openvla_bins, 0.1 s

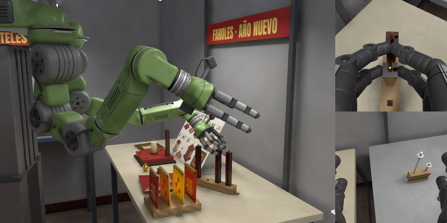R 169 10 766, 86 46 21, 15 16 -98, 126, tips 18 -74 147, 18 74 147, -18 74 147, -18 -74 147. L 228 163 1370, 61 70 -37, -63 14 -77, 0, tips 18 5 146, 18 -7 146, -18 -17 146, -18 15 146. Base. Camera 576, -2 -99 -17

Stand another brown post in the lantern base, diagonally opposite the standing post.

128 128 128 128 128 128 255 128 128 128 128 128 128 128 128 128 128 128 128 128 125 128 128 128 128 0 128 131 129 128 123 131 128 123 130 128 132 130 128 128 128
